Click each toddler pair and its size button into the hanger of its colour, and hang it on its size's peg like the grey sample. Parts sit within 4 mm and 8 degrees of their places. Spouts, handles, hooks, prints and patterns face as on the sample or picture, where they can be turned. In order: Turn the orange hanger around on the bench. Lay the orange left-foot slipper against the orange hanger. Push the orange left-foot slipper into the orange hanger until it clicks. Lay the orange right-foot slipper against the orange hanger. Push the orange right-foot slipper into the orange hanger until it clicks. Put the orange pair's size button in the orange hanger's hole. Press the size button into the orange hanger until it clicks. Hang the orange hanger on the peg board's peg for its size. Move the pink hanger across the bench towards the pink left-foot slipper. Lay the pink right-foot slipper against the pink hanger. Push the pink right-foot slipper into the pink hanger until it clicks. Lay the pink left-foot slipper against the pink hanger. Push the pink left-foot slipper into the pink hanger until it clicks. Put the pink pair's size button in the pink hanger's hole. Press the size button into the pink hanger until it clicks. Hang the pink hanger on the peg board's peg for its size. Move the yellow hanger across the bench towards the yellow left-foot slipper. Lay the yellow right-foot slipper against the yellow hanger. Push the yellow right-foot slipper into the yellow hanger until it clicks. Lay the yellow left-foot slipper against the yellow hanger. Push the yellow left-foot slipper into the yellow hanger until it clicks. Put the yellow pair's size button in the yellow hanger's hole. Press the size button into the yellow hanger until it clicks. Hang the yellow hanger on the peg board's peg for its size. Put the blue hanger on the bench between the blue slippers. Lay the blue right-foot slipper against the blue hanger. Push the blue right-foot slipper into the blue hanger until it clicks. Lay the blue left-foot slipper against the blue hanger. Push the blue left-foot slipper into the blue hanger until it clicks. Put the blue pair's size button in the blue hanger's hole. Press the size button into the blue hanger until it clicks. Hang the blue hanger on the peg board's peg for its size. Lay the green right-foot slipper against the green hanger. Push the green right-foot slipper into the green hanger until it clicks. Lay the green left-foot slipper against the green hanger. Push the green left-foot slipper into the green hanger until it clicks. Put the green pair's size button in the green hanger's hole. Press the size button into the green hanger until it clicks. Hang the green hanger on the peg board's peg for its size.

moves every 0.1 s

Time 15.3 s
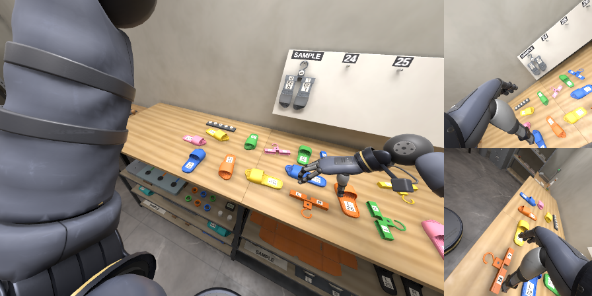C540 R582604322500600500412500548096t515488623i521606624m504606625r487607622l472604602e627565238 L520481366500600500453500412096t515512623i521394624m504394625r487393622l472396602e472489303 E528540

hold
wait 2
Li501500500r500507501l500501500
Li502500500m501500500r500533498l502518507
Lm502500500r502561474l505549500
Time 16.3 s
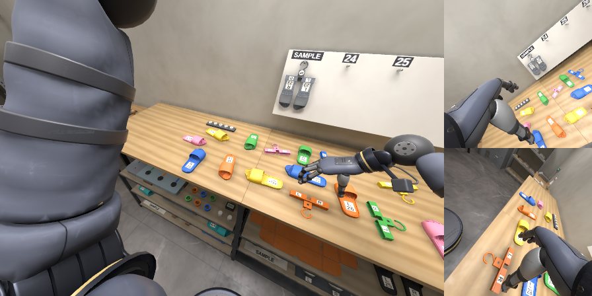C540 R582604322500600500412500548096t515488623i521606624m504606625r487607622l472604602e627565238 L520481366500600500453500412096t515512623i524395624m506394625r490460571l478462567e472489303 E528540

Lr500500495l501499493
hold
Ri501500500r500494501l500499500 Lr500500498
Ri502500500m501500500r500467498l502482507 Lr500500499
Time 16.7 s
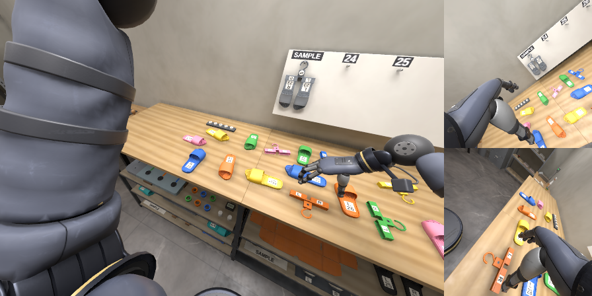C540 R582604322500600500412500548096t515488623i521606624m504606625r487607622l472604602e627565238 L520481366500600500453500412096t515512623i524395624m506394625r490460567l479461560e472489303 E528540

Rm502500500r502439474l505451500
Ri502500500r502446453l507438474
Rr505471452l505457454
Rr502495473l503486462
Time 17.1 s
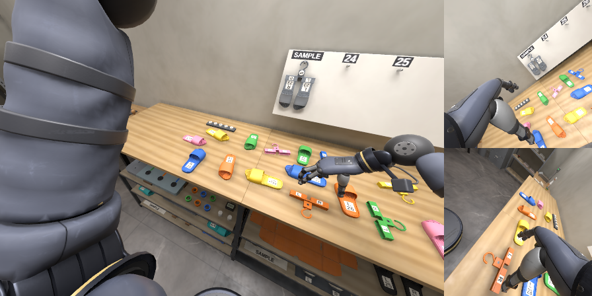C540 R582604322500600500412500548096t515488623i524605624m506606625r490541579l478539580e627565238 L520481366500600500453500412096t515512623i524395624m506394625r490460567l479461560e472489303 E528540

Rr500499491l501500481
Rr500500495l501501493
R500504500t500507501i500489501m500492500 L499504500t500493501i500510501m500507500
R500511499t500512501i500485501m500488500 L499512497500502500500t500488501i500515501m500512500
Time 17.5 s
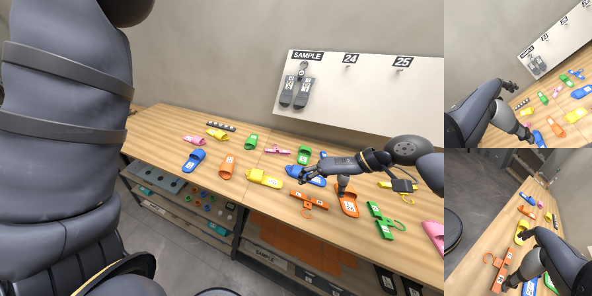C540 R582605322500600501412500548096t515489623i524602625m506604625r490540567l479539560e626566238 L520482366500600500453500412096t515511624i524398625m506395625r490460567l479461560e470489303 E528540

R499518499t500512501i500487500m500488500 L498520494500504500500t500488501i500513500m500512500e454498508
R498524500t500513500i500489500m500488500 L498530491500506500500t500488500i500511500m500512500e450503510
R499528501499499500500t500513500i500488500m500488500 L498539490500507499500t500489500i500505500m500511500e450506509
R500526500t500513500i500488500m500488500 L499549487500510500500t500494500i500504500m500505500e450511510
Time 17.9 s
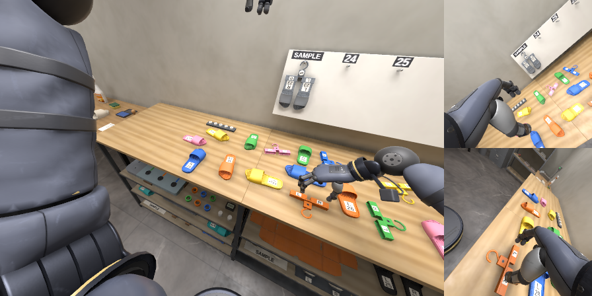C540 R582615321500600500412500547065t515506624i524584626m506588625r490540567l479539560e626570237 L520494363500600500446500416067t515494624i524414625m506412625r490460567l479461560e449489307 E528540

R500519499t500512500i500490500m500488500 L499557484500513500500t500499500i500501500m501500500e452516512
R500510499t500509500i500495500m500493500 L499561482499516500500t500491500i500505500m500503500r500499498l500500499e457521513
R500503500t500502500i500497500m500495500 L498562482499517500500t500498500i500501500m500502500r500500499l500501500e463524514
Rt500502500m501496500 L498562483500517500500t500491500i500505500m500505500r500500499l500500499e468526514
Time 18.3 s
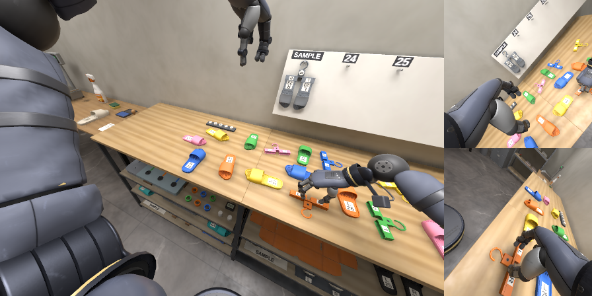C540 R582620321500600500412500547043t515518624i524575625m506577625r490540567l479539560e626572237 L519520355500600500429500430056t515488624i524417625m506415625r490460565l479461559e430497312 E528540

Rt500507499i499495499m500495499r500500499l500500499 L499562483500518500500t500503500i500498500m500501500r500500501l500500501e473527514
Rt500501500i500499500m500499500l500499500 L499562483499518500500i500498500e477528514
Rt500501500l500500501 L498561483499518500500m500499500e481528513
Rt500498500l500500501 L498561483500518500500e484528512
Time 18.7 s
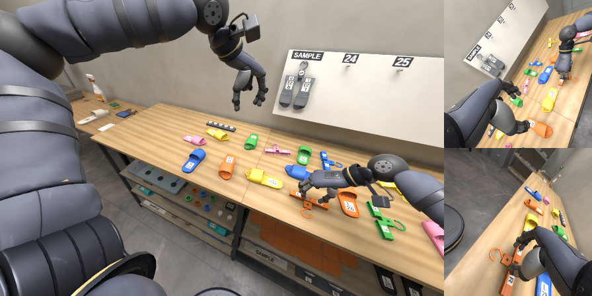C540 R582620321500600500412500547037t515521624i524572625m506573625r490540566l479539559e626572237 L519543349500600500414500448058t515489625i524416625m506416625r490460566l479461560e420509318 E528540

Ri500501500 L498561484500518500500e487528512
L498561484499517500500e490528512
L499561484499516500500e493526511
L499561483500515500500e496525511
